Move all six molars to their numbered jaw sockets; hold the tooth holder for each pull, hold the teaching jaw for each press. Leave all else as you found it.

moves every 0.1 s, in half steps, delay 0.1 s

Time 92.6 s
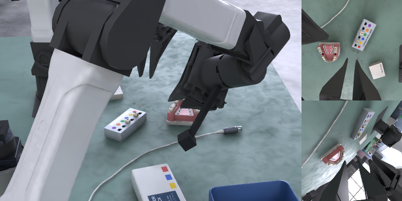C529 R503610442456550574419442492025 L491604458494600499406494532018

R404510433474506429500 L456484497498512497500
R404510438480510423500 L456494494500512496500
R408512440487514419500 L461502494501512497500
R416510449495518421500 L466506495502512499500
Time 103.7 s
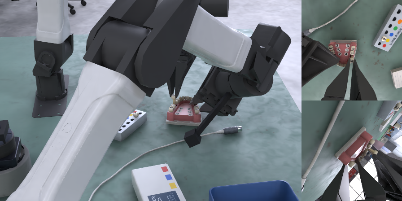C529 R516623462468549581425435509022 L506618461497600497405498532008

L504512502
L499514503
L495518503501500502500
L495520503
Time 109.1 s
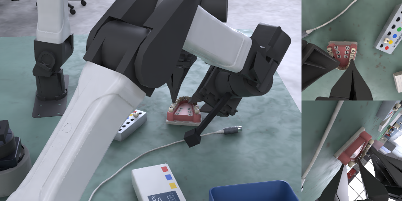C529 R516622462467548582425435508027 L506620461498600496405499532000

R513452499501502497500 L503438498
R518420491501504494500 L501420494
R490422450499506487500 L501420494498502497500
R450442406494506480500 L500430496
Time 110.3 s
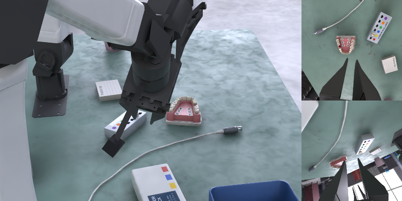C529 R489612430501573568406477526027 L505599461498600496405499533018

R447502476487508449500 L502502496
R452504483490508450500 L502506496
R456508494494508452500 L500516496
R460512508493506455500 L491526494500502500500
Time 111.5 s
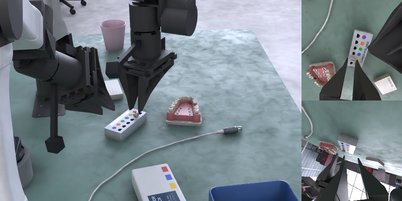C529 R473616447556560558417542536027 L487620452496600501412496548018

hold
L497506502
hold
L496510505
R499504506 L496516505
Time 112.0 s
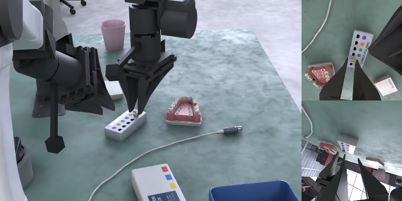C529 R473616447556560558417542536027 L487621453495600501412495548018

R503516505497498499500 L496518505501502502500
R506530506 L496516505501502502482
R507538507497498499500 L498512504
R513542506
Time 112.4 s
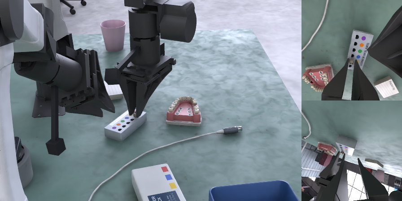C529 R473618448555560558417543535027 L486623453495600501413495549009

R515538502
R513536499496500500497
R505544485489498505496
R497558469481496507500
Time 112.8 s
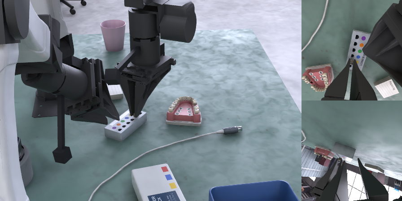C529 R475623449556560557417543535024 L486623453495600501413495549008

R491580449470496512497
R488598432462494515500
R486602429460494516497
R486602429
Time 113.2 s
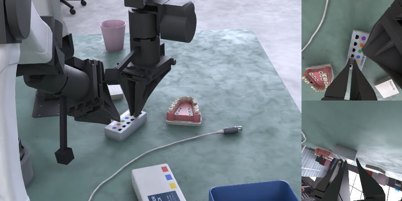C529 R476624449555560557417543535021 L486623453495600501413495549008

R483604428460494516497
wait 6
R484606425457494518500 L498508504
R480616416453494520500 L498498501500500500500
R477630403447494521500 L501490497497500499500
R473642389440494526500 L501486497
R472654376434494527500 L501482494496500498500
R471654374 L503480493
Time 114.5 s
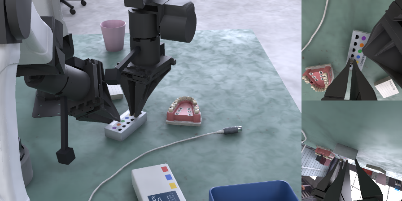C529 R476624449556560557417544535016 L486623453494600501413495549008

L504476495
R471654374434494527500 L504474495
R471652379436494526500 L503474493
R475636393442494525500 L502474496
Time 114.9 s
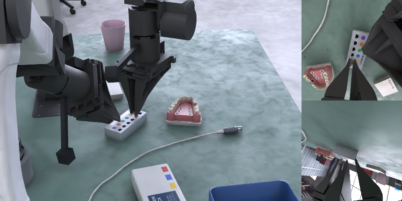C529 R476624449556560557417544535016 L486621453495600501413495549008

R479620410452494521500 L502476499499498498500
R481612417455494519500 L500476500500500500500
R483606424457494518500 L501476502
R481604425
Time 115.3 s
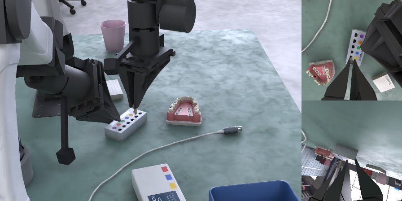C529 R476624449556559558417543535016 L486618453495600501413495549008

R481604425457494518500
hold
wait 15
R488574446470496512510 L504464500498512501500
R491542468481498507500 L510436501497526502500
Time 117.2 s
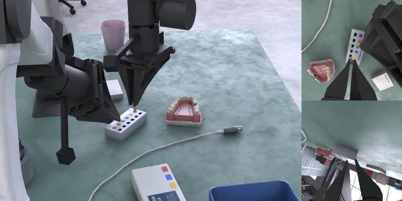C529 R476623449556559558417543535018 L486617453494600501413494549008

R498510485492500503500 L520426502497542502500
R496480498500500500500 L523438507497554502500
R482450495503500501500 L529454508494568499500
R471428492503502501503 L533464508491578494500
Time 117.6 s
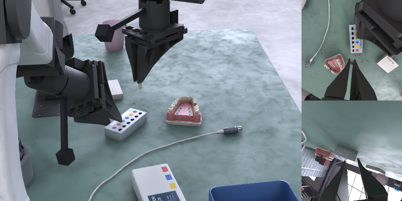C529 R476623449556560557417544535026 L489604454494600501432495573008

R482442502502502499500 L536474505493586493500
R509474511498502497500 L540480503495594492500
R531494516494504494500 L545490505496598490500
R547498522490506492500 L549494502498602489500
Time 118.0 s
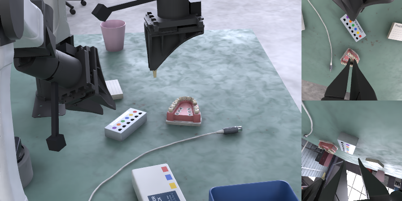C529 R475616448557561556418545535029 L496599455499600498485502599008

R559500527489508490500 L549500502501602490500
R566502527486510490500 L548502505502602492500
R572504528485512491500 L543506508504602495500
R576502530485512491500 L540510508506598498500
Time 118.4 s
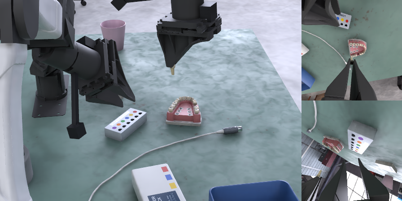C529 R485615454563560549422552536029 L505599457503600497551501586008

R576500530485510491500 L539516506506592501500
R573500530486510490500 L541524505504584502500
R568502526487510491500 L538536504503574508500
R562504523486508492500 L533550503502564511500
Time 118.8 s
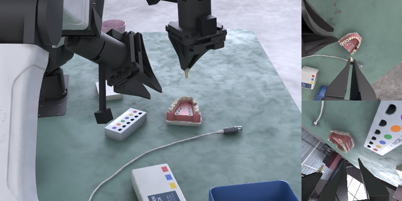C529 R498614460569560540428559536029 L511602459500600499591500541008

R551504517487508494500 L523568502502552511500
R539506513490506495500 L515578505502540506500
R525506506 L506562506500524504500
hold
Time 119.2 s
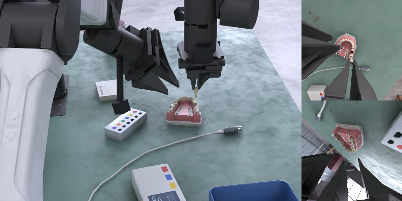C529 R506614464572560534431563535029 L516614459496600501599504510008

hold
hold
R508518497 L499506506500500500500
R510532496 L499504506
R510540494 L499502506499500498500
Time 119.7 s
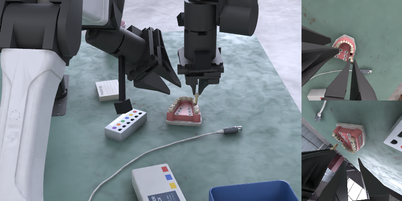C529 R507615464572560534431563535029 L516615459496600501600504507008

R508544490 L500500504
R507544493 L500502504
R505544490494502499497 L500500504
R498566471483500506500 L500500504
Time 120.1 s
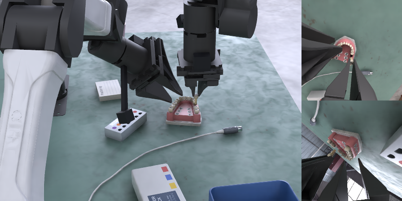C529 R507620464572560534431563536029 L516616460496600501600504507008

R494588452472500513497 L500500504
R490582454474498514500 L500500504
R489580457475498513497 L500500504
L502500503
